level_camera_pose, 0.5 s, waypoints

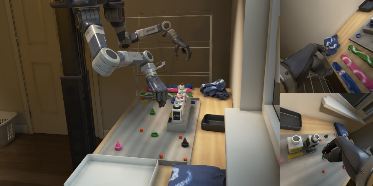R 75 531 1403, -1 100 0, 51 0 -86, 0, tips 15 42 124, 24 51 125, 6 51 125, -10 40 64, -21 39 57. L 258 446 2018, 0 100 0, -89 0 47, 60, tips 15 -9 124, 24 -84 125, 7 -84 125, -10 -40 66, -22 -39 60. Base. Camera 674, -2 32 95, 100 5 0
R519633601499600500551500414000t500500500i500500500m500500500r500500500l500500500 L565611755500600500411500547060t500500500i500500500m500500500r500500500l500500500 B500500500

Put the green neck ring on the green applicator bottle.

R509657584501600500504500400050t500473500i500529500m500529500r500500502l500500502
